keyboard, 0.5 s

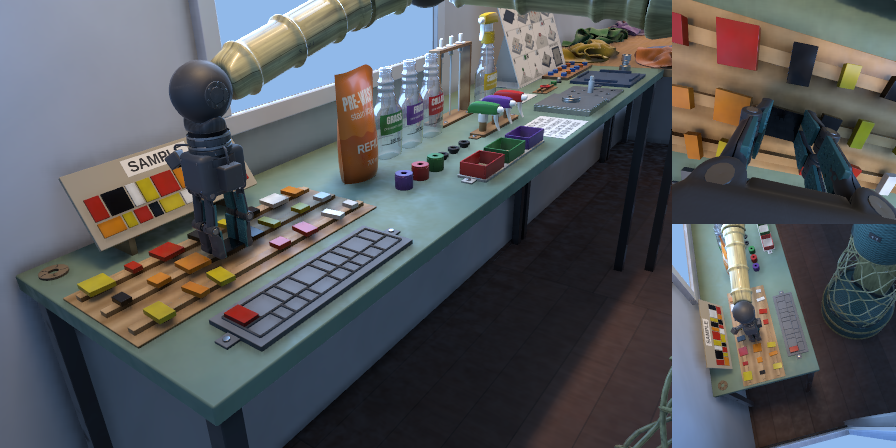R -201 383 786, 0 100 0, 67 0 74, 39. Camera 414, -3 43 90, 100 7 0

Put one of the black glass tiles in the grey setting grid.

> d21 r25 s45 q1 x4
